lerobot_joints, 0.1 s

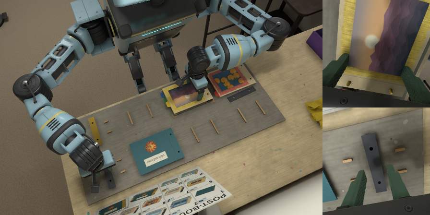R joints 127 57 -92 84 -88 92 26, 571 -404 69, 0 0 -100, 1 -100 0, 36. L joints 121 25 -89 122 -91 91 7, 384 57 43, 1 0 -100, -100 1 -1, 91. Torso joints 321. Base. Camera 847 -250 954, -43 14 -89, 39 92 -4
{"right_j1.pos": 127.1, "right_j2.pos": 56.9, "right_j3.pos": -92.5, "right_j4.pos": 83.8, "right_j5.pos": -87.9, "right_j6.pos": 91.7, "right_j7.pos": 26.2, "right_grip.pos": 33, "left_j1.pos": 121.1, "left_j2.pos": 24.9, "left_j3.pos": -88.8, "left_j4.pos": 122.3, "left_j5.pos": -91.5, "left_j6.pos": 91.3, "left_j7.pos": 7.1, "left_grip.pos": 83, "t1.pos": 320.9, "forward.pos": 0.0, "left.pos": 0.0, "turn_left.pos": 0.0}

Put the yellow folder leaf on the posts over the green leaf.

{"right_j1.pos": 127.1, "right_j2.pos": 56.9, "right_j3.pos": -92.5, "right_j4.pos": 83.8, "right_j5.pos": -87.9, "right_j6.pos": 91.7, "right_j7.pos": 26.2, "right_grip.pos": 33, "left_j1.pos": 120.6, "left_j2.pos": 25.1, "left_j3.pos": -89.2, "left_j4.pos": 122.4, "left_j5.pos": -92.1, "left_j6.pos": 91.1, "left_j7.pos": 7.0, "left_grip.pos": 74, "t1.pos": 320.9, "forward.pos": 0.0, "left.pos": 0.0, "turn_left.pos": 0.0}
